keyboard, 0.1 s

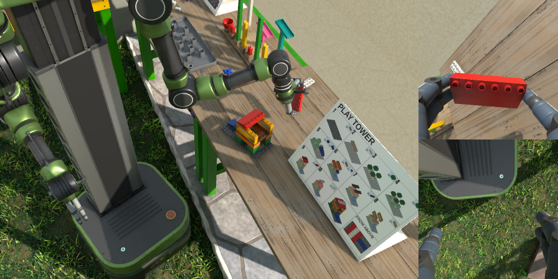R -507 1283 699, 0 100 0, 64 0 -76, 126, tips 0 -75 146, 12 74 147, -12 74 147. L 335 1077 1047, 51 75 42, -18 57 -80, 90, tips 0 53 145, 12 -54 147, -12 -54 147. Base. Camera 1942, 0 79 62, 100 0 0

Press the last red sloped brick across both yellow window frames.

L> d2 r3 s5 i3 e8 x15
